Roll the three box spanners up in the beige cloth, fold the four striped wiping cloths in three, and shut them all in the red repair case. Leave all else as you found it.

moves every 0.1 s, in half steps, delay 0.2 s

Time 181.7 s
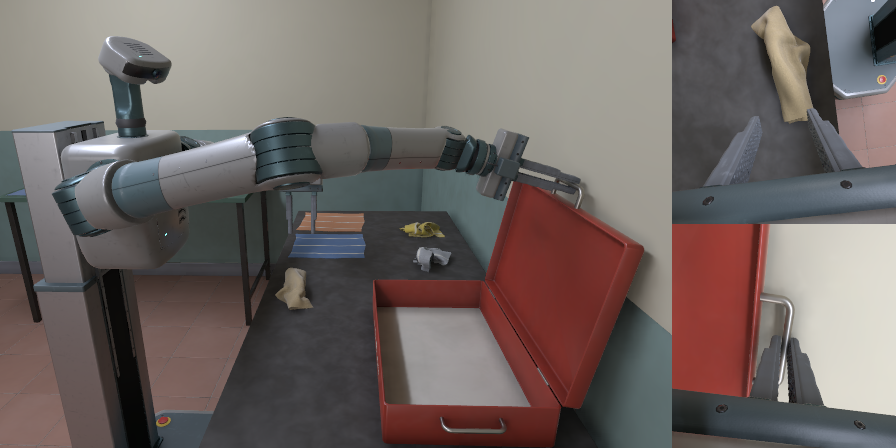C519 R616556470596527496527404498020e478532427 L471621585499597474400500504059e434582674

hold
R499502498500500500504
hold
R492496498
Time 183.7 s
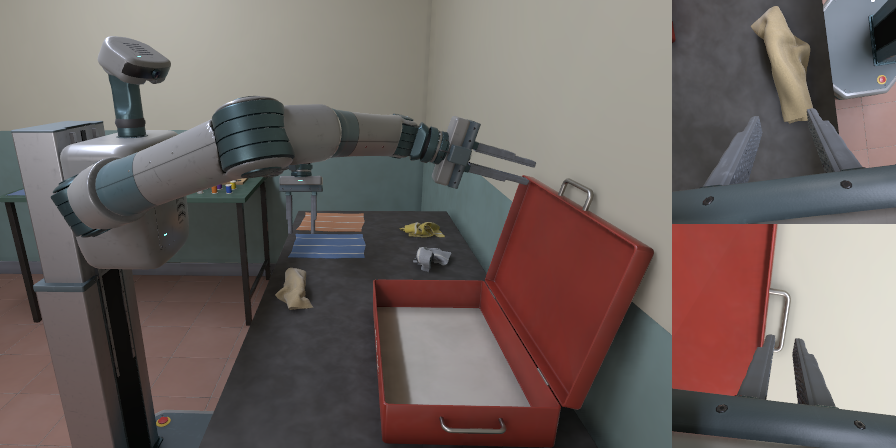C519 R593550471596527496527404499024e469524412 L471621585499597474400500504059e434582674

hold
hold
R496496498
hold
R496496498
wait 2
R470522516501496509504
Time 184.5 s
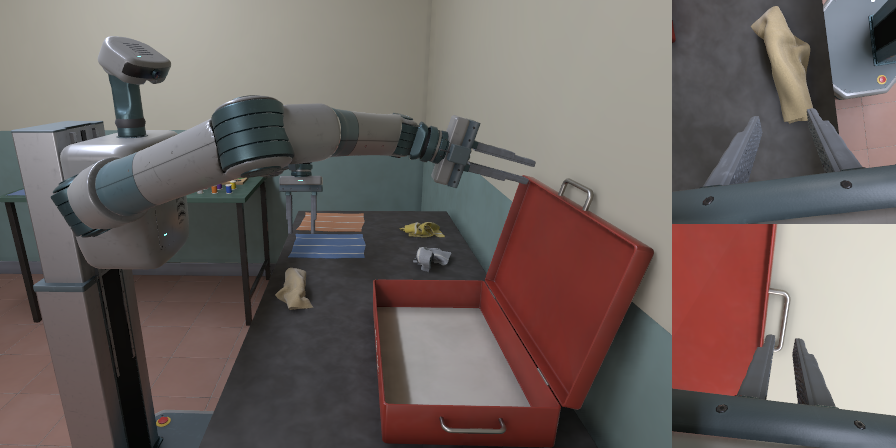C519 R593550471596527496527404499024e468524412 L471621585499597474400500504059e434582674

R440544533503494519508
R416562547505492525500
R411566551506494527503
R409568552506494530500e496490501
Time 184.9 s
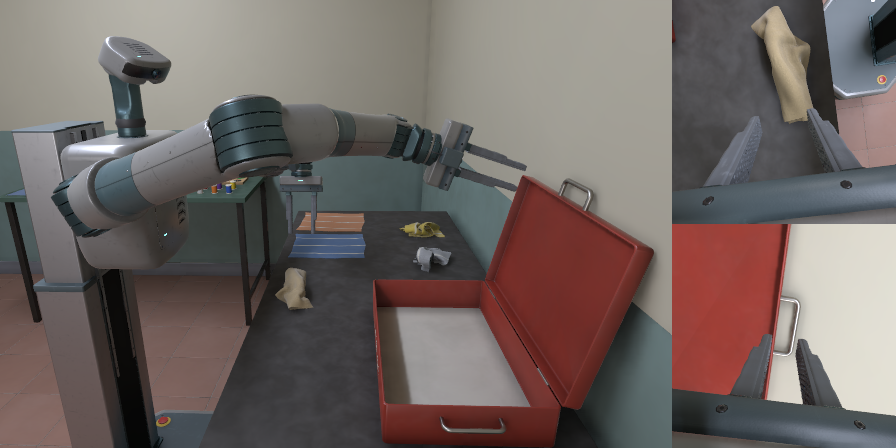C519 R585556475594534499534406498032e467523411 L471621585499597474400500504059e434582674

R411568553506494530504e498488504
R411568553506492530500e499490506
R408570553506492530504e502496506
R409568552506492530500e504502507
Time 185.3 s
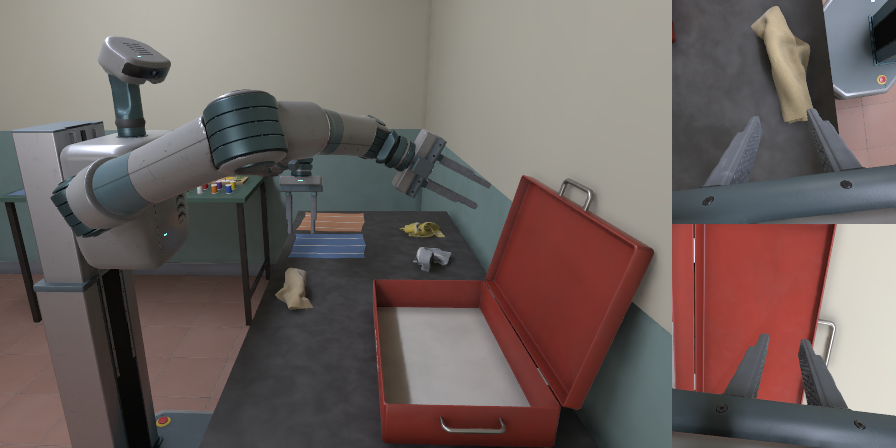C519 R570567484587549504550413497039e466521410 L471621585499597474400500504059e434582674

R408568553506492530503e506502508
R409566552506492530500e508502512
R407566551506492530504e509504513
R407566551506494530500e512508514
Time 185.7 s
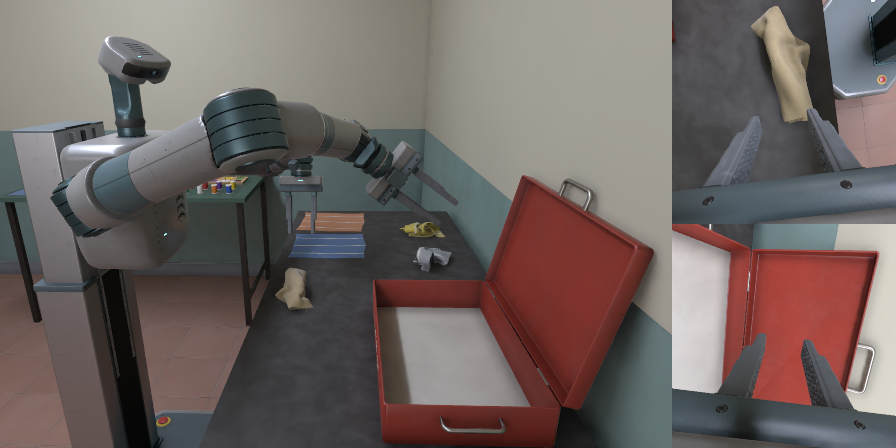C519 R555579493577563509564423497046e467521411 L471621585499597474400500504059e434582674

R408566553507494529504e514510517
R407564558507492529500
R407562563507492529504
R405560567507492529500
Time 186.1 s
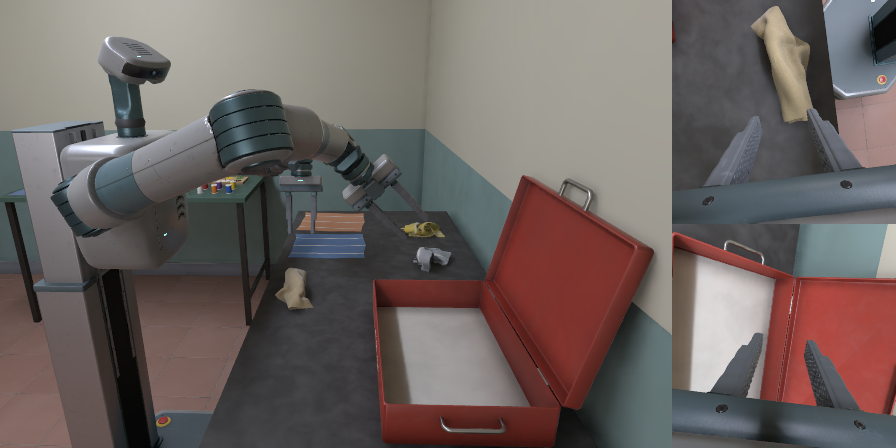C519 R540591502565575515576435497054e469522414 L471621585499597474400500504059e434582674

R406560568507492529503
R407560570509492528500e526522535
R406558568508492526504 L498500497500500500506
R406558568508492526500 L495510489497496499500
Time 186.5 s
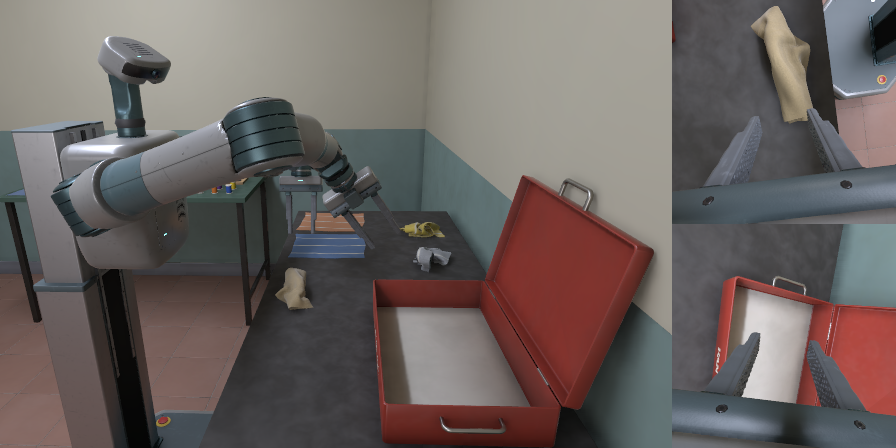C519 R524601514551584521586448498061e473525419 L471621585499597474400500504059e434582674

R405558570508492526504 L491522480494494499505
R405558570509492528500e528536544 L488530475493492500500
R405556570509490528504e526538542 L488532472490492500504
R405556570508490526500e527540547 L488532472490490500500
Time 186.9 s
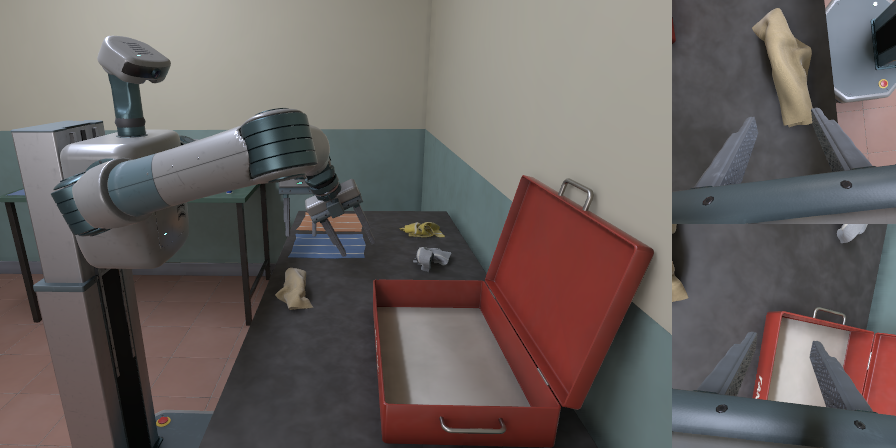C519 R508611526537589526593462500069e477530426 L470624582500596472400501501070e433583674

R406556568508490526504e527546547 L488532472490490500505
R406556568508492526500 L487532470490490500500
R406556568509492528503 L488534472490490500505
R405556567509492528500 L488534472490490500500
